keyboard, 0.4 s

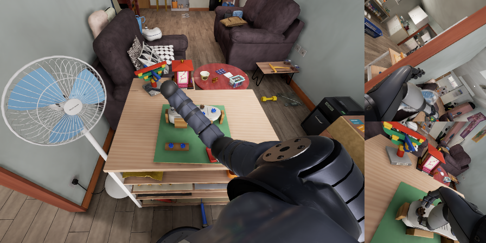R -41 567 602, -1 100 0, 26 0 97, 28, tips 15 25 125, 24 69 126, 6 68 125, -10 40 66, -21 39 60. L -581 175 -5, 36 -13 93, 93 -3 -36, 96, tips 15 12 123, 21 -106 124, 4 -106 125, -13 -107 122, -28 -104 102. Base. Head -37 49. Camera 1467, 0 75 66, 100 0 0

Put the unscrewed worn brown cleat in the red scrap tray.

R> f2 e41
